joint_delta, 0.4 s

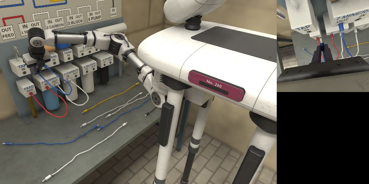R joints 12 110 -85 78 84 -89 68, 838 278 352, 45 -1 -90, -2 -100 0, 13. Torso joints 619. Base. Camera -154 637 855, 54 -63 -55, -74 -67 3

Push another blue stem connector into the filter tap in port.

R486497496482496501495487 B500500500
